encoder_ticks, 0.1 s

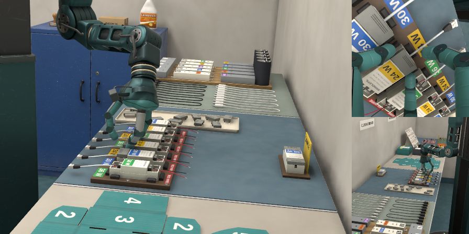R joints 72 -6 100 -25 -70 -154, 104 -282 51, -20 16 -97, 16 98 13, 48, tips 0 -34 153, 24 14 151, -31 18 153. Torso joints 828. Base. Camera -401 -1351 462, 49 82 -28, 86 -50 5
2865,1980,3186,1758,1253,292,48,0,-34,153,24,14,151,-31,18,153,828,0,0,2048

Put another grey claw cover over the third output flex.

2865,1980,3186,1758,1253,292,55,0,-37,153,31,18,153,-32,19,153,828,0,0,2048
